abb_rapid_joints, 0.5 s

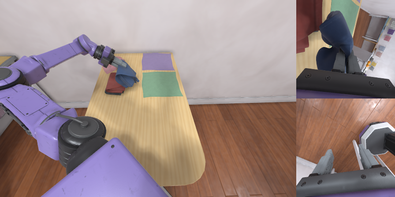R joints 158 -6 -18 118 32 -51 -104, 431 -332 911, 0 1 -100, -100 1 0, 66. L joints 63 113 108 90 131 79 -14, 414 560 977, 58 -56 -59, 43 -40 81, 11. Torso joints 671. Base. Head 45 50. Camera 105 55 1382, 45 45 -77, 71 -71 0
T_ROB_R: MoveAbsJ [157.9,-6.3,-18.2,118.4,32.0,-50.9,-104.5], vmax, fine, tool0;
T_ROB_R: g_MoveTo 65.9;
T_ROB_L: MoveAbsJ [63.4,113.1,107.9,89.8,131.5,79.1,-13.5], vmax, fine, tool0;
T_ROB_L: g_MoveTo 10.5;
Set_torso [670.5];
Set_base [0.0,0.0,0.0];
Set_head [45.0,50.0];

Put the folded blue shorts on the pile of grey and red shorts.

T_ROB_R: MoveAbsJ [157.8,-6.2,-18.2,118.5,32.0,-50.7,-104.6], vmax, fine, tool0;
T_ROB_L: MoveAbsJ [63.5,112.9,100.5,87.8,135.2,77.9,-21.3], vmax, fine, tool0;
T_ROB_L: g_MoveTo 5.2;
Set_torso [671.6];
